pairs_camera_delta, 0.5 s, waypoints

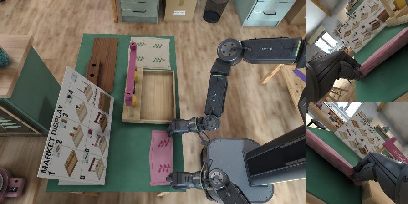R 79 148 885, -43 42 80, -90 -22 -37, 0, tips 13 33 106, 22 40 105, 4 40 106, -9 36 47, -18 35 43. L 74 319 793, -43 41 80, 90 23 37, 0, tips 12 -33 105, 22 -40 105, 6 -43 106, -8 -36 47, -18 -35 43. Base. Camera 1644, 4 -47 -88

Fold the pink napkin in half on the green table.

R: position x=+11 y=+7 z=+13 rotation rx=+0.0 ry=+0.7 rz=-0.4 thumb thumb_x=+1 thumb_y=+19 thumb_z=-7 index index_x=-4 index_y=-8 index_z=-3 middle middle_x=+0 middle_y=-9 middle_z=-5 ring ring_x=+0 ring_y=-1 ring_z=+1 little little_x=+1 little_y=-1 little_z=+1 | L: position x=+11 y=+9 z=+12 rotation rx=-0.3 ry=+0.7 rz=-0.4 thumb thumb_x=+2 thumb_y=-17 thumb_z=-6 index index_x=-4 index_y=+8 index_z=-3 middle middle_x=-1 middle_y=+9 middle_z=-4 ring ring_x=+0 ring_y=+1 ring_z=+0 little little_x=+1 little_y=+1 little_z=+1 | base forward=+0 left=+1 turn_left=+0.0
